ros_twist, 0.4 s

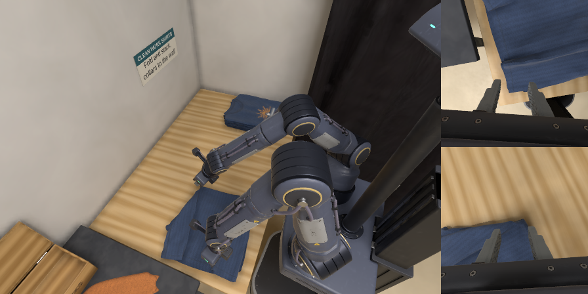R 546 61 150, 46 -7 -88, -16 -99 0, 42. L 333 295 153, 9 -2 -100, -16 -99 0, 42. Base. Camera 164 505 980, 35 -57 -74, -87 -48 -5

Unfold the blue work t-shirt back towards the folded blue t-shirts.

right_twist: {linear: {x: 0.000, y: 0.000, z: 0.000}, angular: {x: 0.00, y: 0.00, z: 0.00}}
right_gripper: {position: 0.042}
left_twist: {linear: {x: 0.000, y: -0.001, z: 0.000}, angular: {x: 0.00, y: 0.00, z: 0.00}}
left_gripper: {position: 0.042}
cmd_vel: {linear: {x: 0.074, y: -0.102}, angular: {z: 0.566}}
